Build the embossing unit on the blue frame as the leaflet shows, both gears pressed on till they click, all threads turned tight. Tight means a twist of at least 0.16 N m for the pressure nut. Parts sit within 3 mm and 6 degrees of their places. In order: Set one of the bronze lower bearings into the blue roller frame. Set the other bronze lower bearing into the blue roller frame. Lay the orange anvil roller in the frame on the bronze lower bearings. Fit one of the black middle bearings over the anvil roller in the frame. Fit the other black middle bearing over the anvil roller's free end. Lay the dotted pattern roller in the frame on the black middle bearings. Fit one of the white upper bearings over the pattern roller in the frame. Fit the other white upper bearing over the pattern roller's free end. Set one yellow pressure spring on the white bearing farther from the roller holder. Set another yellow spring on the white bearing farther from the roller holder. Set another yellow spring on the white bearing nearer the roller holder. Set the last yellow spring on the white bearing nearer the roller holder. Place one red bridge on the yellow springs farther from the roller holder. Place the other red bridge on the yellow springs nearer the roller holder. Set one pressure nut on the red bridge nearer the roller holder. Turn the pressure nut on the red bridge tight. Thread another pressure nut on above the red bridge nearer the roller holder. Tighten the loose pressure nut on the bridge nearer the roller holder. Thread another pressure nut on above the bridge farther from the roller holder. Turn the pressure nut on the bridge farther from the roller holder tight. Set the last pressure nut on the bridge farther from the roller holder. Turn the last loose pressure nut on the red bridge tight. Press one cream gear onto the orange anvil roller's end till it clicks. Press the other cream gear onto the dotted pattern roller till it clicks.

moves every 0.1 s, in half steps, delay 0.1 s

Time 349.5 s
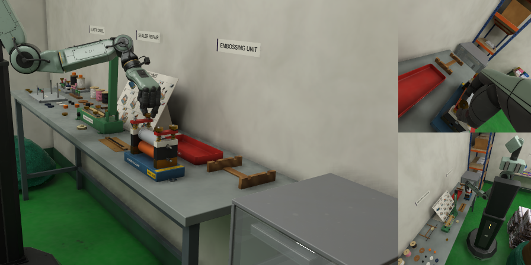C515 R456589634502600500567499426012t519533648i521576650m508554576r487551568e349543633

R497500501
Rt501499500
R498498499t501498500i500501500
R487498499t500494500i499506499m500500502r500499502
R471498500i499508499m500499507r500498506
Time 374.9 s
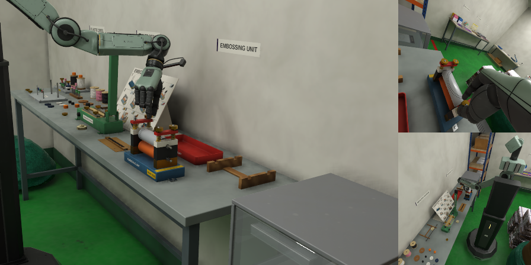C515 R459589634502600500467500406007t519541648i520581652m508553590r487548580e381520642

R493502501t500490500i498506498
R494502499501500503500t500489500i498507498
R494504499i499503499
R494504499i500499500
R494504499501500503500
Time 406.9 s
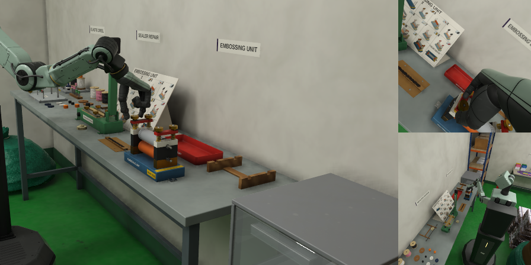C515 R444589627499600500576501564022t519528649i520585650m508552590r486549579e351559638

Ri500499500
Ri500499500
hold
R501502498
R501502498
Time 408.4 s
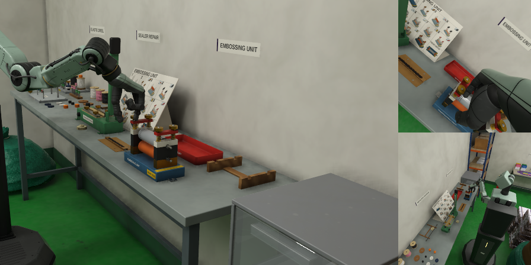C515 R438589616500600500577500564023t519528649i519586650m508552590r486549579e347560633

R488502547
R512502547i499502501
R531502534i499504501
R543502517i499508502
R546500494i498510502
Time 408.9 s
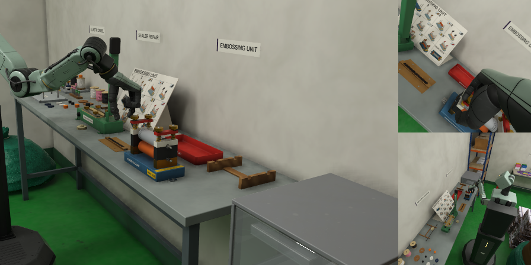C515 R436589626499600500576501564018t519528649i521577649m508552590r486549579e346565638

R541500472i497509501
R519500458
R495498456i500499500
R475496467i500497500
R462498481i500496499
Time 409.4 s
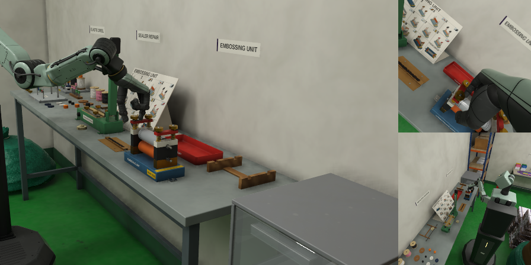C515 R443589619499600500577501564024t519528649i519589650m508552590r486549579e351557634

R459502504i501495499
R461502524i501495499
R476502544
R500502550
R523502541i499503501
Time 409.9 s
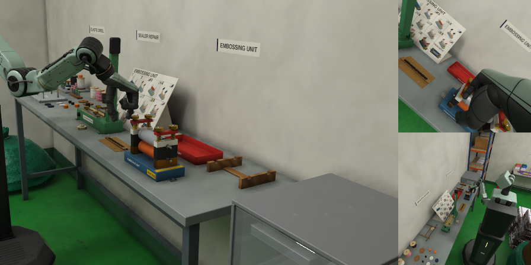C515 R434589620500600500577500564020t519528649i520581649m508552590r486549579e345565635

R539502526i499506501
R544502504i498509502
R542500484i497509501
R529500465i498505501
R509500456i499501500
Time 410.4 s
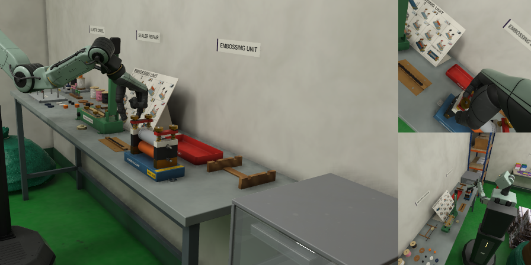C515 R442589625499600500576501565023t519528649i520587650m508552590r486549579e350560637

R485498460i500498500
R468496473i500496499
R459500493i501495499
R457500514i501495499
R467502536i500497499
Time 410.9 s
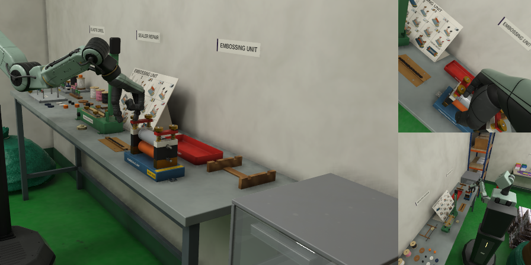C515 R438589616500600500577500564023t519528649i519586650m508552590r486549579e347560633

R487502549
R512504547
R530504535i499504501
R544502515i498508502
R548500495i498510502
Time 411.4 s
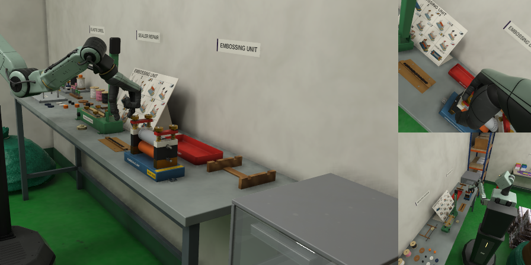C515 R436589626500600500577500564018t519528649i521578648m508552590r486549579e346565638

R537500471i498508502
R519500458
R495498458i500499500
R479496464i500497499
R482498472i500496499
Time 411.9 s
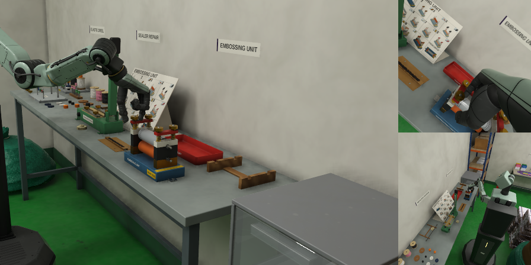C515 R443590619499600500577501564024t519528649i519589651m508552590r486549579e351557634

R495500482i501495499
R519500506
R538500532i500499500
R524500554
R502500560
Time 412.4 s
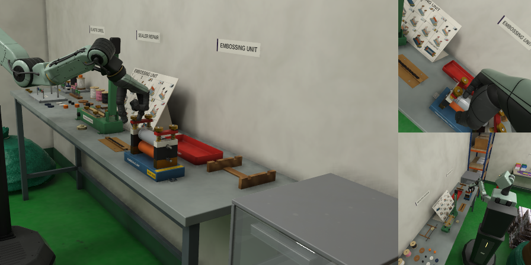C515 R445590618499600500577500564022t519528649i520585650m508552590r486549579e352555633

R492500538
hold
hold
hold
R497500483
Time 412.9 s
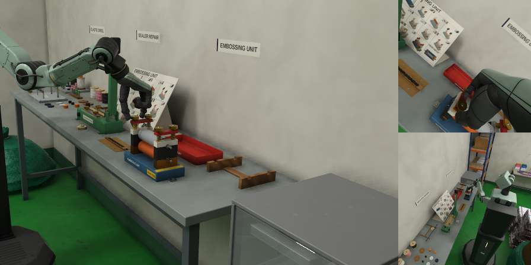C515 R445589626500600500577500564022t519528649i520585650m508552590r486549579e351559638

R491498465
R486498459
R482500461
R470500474
R460500487i501494499
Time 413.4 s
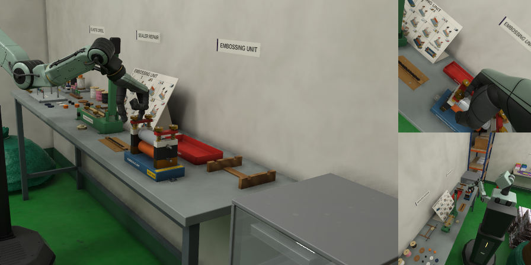C515 R442589618500600500577500564024t519528649i519589651m508552590r486549579e350557634

R457500509i501493499
R462500531i501494499
R483502543
R506502544i500501500
R524502535i499504501
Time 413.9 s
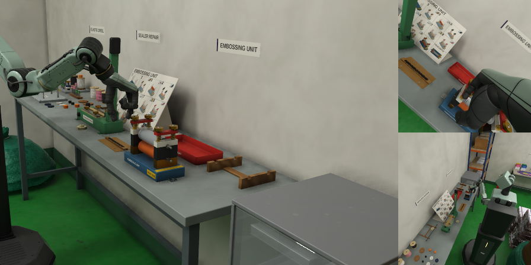C515 R434589621500600500577500564020t519528649i520580649m508552590r486549579e344566636

R535502520i499506501
R542500499i498508502
R541500481i497509501
R527500464
R510500458
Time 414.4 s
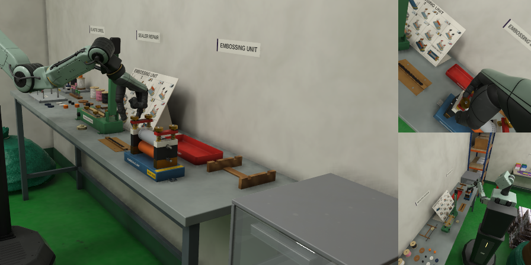C515 R442590625499600500576501565023t519528649i520588651m508552590r486549579e350560637

R505498465i500498500
R509496480i500496500
R514500508
R512500532i500498500
R499500541
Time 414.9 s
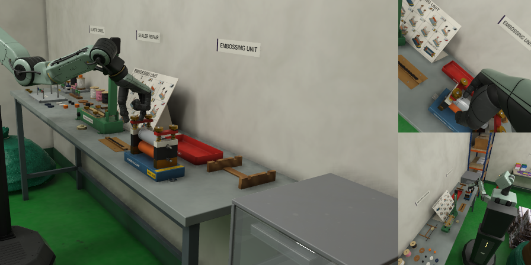C515 R445589619499600500577500564022t519528649i519586650m508552590r486549579e352554634

R489498539
R490500522
hold
R500502500
hold
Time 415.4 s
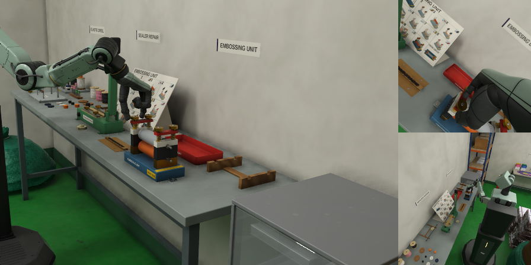C515 R444589626500600500577500564022t519528649i519586650m508552590r486549579e351559638

hold
hold
hold
R498498499
hold
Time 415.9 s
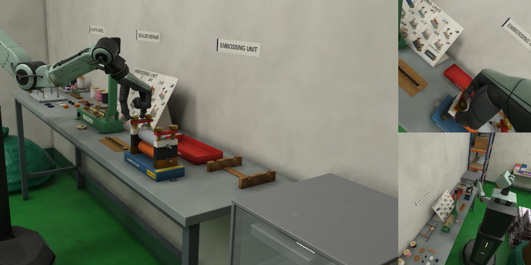C515 R444589626500600500577500564022t519528649i519586650m508552590r486549579e351559638

hold
R499500502
hold
R500500491
R498498475
R494498464
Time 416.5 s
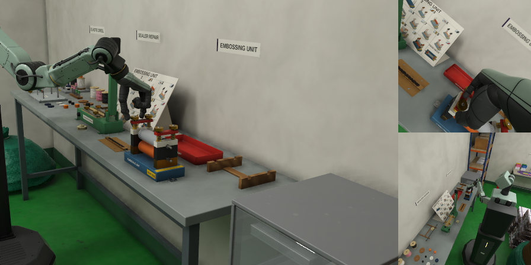C515 R444589626500600500577501564022t519528649i519586650m508552590r486549579e351559637

R487500461
R478500466
R469500477i501495499
R459500493
R457500514i501491498
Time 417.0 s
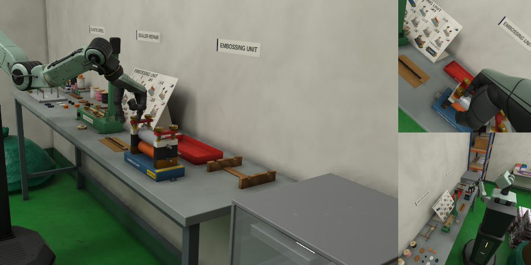C515 R440589617500600500577500564025t519528649i519591651m508552590r486549579e349559633

R461500529i501495499
R470502528i500499500
R485502528i500502501
R503500538i499503501
R521500542
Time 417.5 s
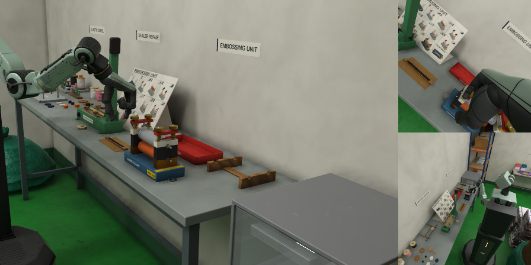C515 R432589622500600500577500564021t519528649i520582649m508552590r486549579e343567636

R537500534
R547500517
R549500493
R538498484
R517498492
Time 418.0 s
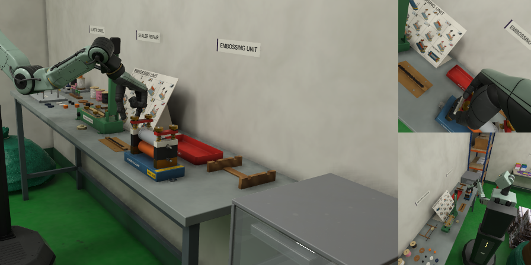C515 R442589628499600500576501564022t519528649i520585650m508552590r486549579e349562639

hold
hold
hold
hold
R501500498
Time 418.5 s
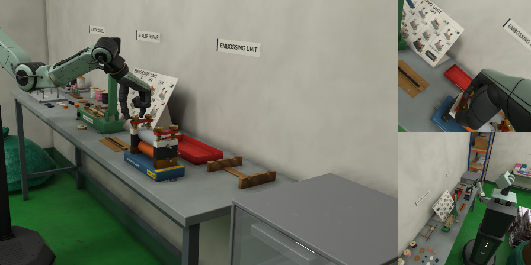C515 R444589627500600500577501564022t519528649i520585650m508552590r486549579e351560638

R502500496
hold
hold
hold
R500502500500518500500
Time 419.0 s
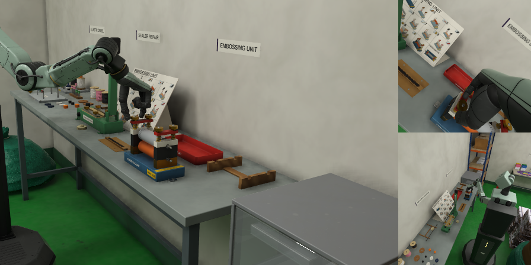C515 R444589627500600500577500564022t519528649i520585650m508552590r486549579e351559638

R500500500500532500500
R499500497500522500500
R500500496
R500502496
hold
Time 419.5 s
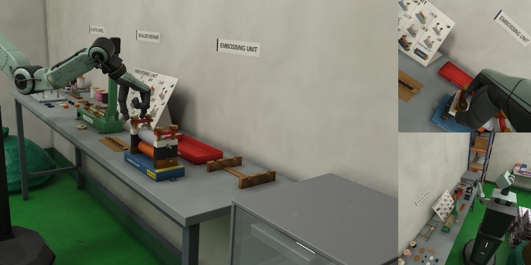C515 R444590626499600500586501552022t519528649i520585650m508552590r486549579e348563640

R500500500
Rt500502500i500498500
Rt501505500i501494500
Rt500509500i501491500
Rt500511500i501489500
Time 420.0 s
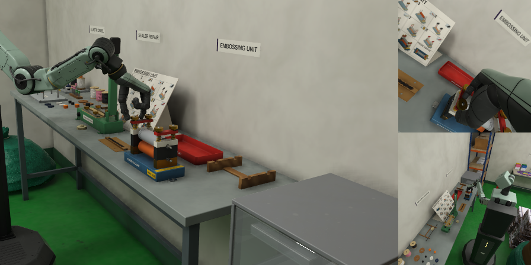C515 R444590626499600500586501552017t520531649i520581650m508552590r486549579e348563640

Rt500509500i501494500
Rt500506498i501492498m500500499
Rt502520493i504478492m500500497r500500497
Rt504533486i506465484m500499496
Rt504536485i507463483m500500496r500500496
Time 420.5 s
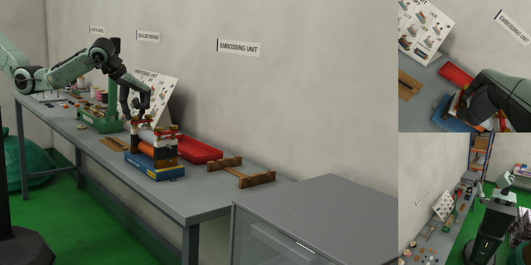C515 R444590626499600500586501552010t519535649i521576650m508552588r486549578e349563640

Rt505537484i506464483m500500496r500500497
Rm500500496r500500497
Rm500500496r500501497
Rm500500496r500501497
hold
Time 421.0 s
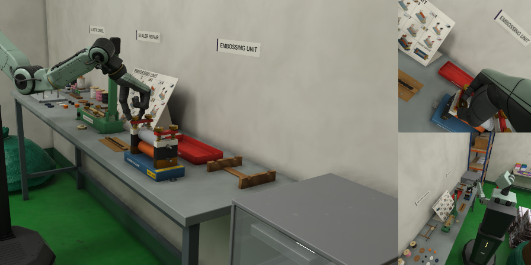C515 R444590626499600500585500552009t518536648i521575650m508552582r486550573e348563640

R501498498500506500500m500500496r500501497
R501498498498534499500
R500498500498564499500m500501497r500501497
R498498499500576500500
R500498500500578500500
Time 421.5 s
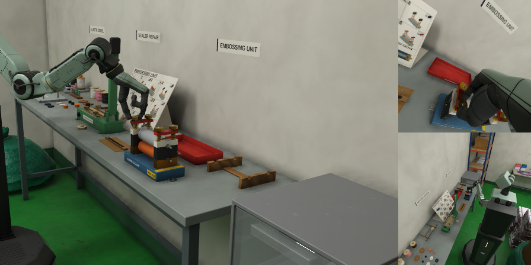C515 R444590626500600500598500521009t519536648i521575650m508553577r486551568e345569644

R500498500498578499500
R500498500498578499500
R500498500498578499500
R499498497499580502500t510537484m500501499r500501499
R499498497499582502500
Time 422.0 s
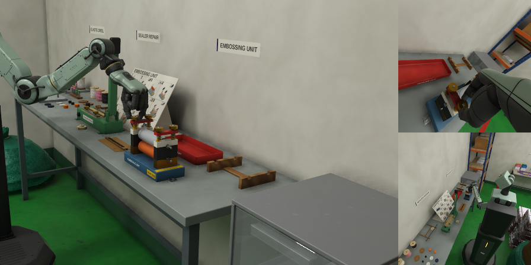C515 R444590626500600500586500449009t513536647i521575650m508553576r486551568e343575655

R497498497497584501500t515537485
R496498498497582501500t515533488i505469486
R495496498499558502500t509516496i501485495
R493496497499526502500t505499501i499501500
R494496499
